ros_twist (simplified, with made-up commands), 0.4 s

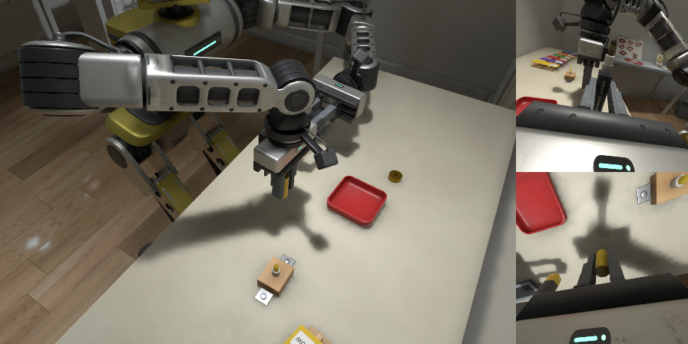R 439 -171 61, 0 0 -100, -4 -100 0, 20. L 412 -57 122, -8 -100 0, -100 8 0, 21. Base. Camera 667 -557 570, -41 55 -73, 81 59 -1

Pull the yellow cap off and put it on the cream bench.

right_twist: {linear: {x: -0.004, y: -0.015, z: -0.040}, angular: {x: 0.00, y: 0.00, z: 0.00}}
right_gripper: {position: 0.000}
left_twist: {linear: {x: 0.000, y: 0.000, z: 0.000}, angular: {x: 0.00, y: 0.00, z: 0.00}}
left_gripper: {position: 0.001}
cmd_vel: {linear: {x: 0.000, y: 0.000}, angular: {z: 0.000}}
